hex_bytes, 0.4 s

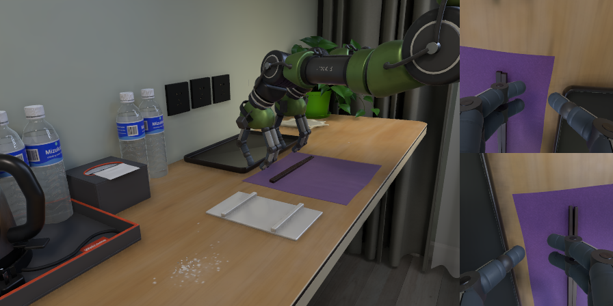R 160 285 969, 0 100 0, 80 0 -61, 26, tips 0 -22 145, 12 21 147, -12 21 147. L 58 284 833, 0 100 0, -80 0 60, 26, tips 0 22 146, 12 -21 147, -12 -21 147. Base. Camera 1077, -1 30 95, 100 4 0

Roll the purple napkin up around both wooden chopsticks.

80380F9237E08067FFCB58008008008008008008008008007F87DC92481F7F9801C97800800800800800800800800800800800800
